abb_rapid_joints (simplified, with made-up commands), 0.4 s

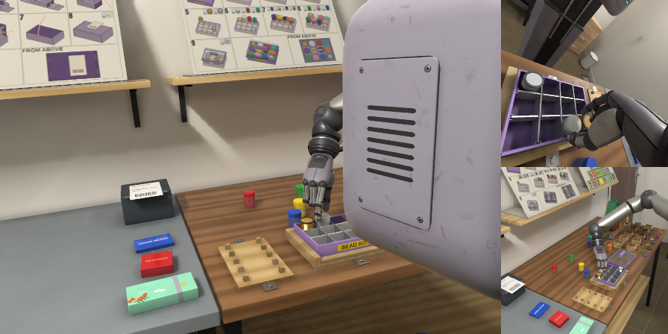R joints 110 53 43 90 -36 -67 -110, 431 -196 63, 0 0 -100, -50 87 0, 23, tips 13 15 104, 13 64 106, 5 37 62, -8 34 55. Torso joints 764. Base. Camera -136 309 367, 83 -50 -26, -53 -85 -7
MoveAbsJ [110.0,52.9,43.1,90.0,-35.6,-67.4,-110.4], v10, fine, tool0;
g_MoveTo 22.8;
Set_thumb [12.5,14.8,104.5];
Set_index [12.9,63.8,105.7];
Set_middle [5.4,36.6,61.9];
Set_ring [-8.1,34.1,55.3];
Set_torso [763.8];
Set_base [0.0,0.0,0.0];

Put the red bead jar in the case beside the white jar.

MoveAbsJ [111.3,50.9,44.1,84.7,-31.5,-66.0,-103.2], v100, fine, tool0;
g_MoveTo 24.4;
Set_thumb [12.6,13.4,104.5];
Set_index [12.9,64.9,105.7];
Set_middle [5.4,36.6,62.0];
Set_ring [-8.1,34.1,55.4];
Set_base [-0.1,0.1,0.0];
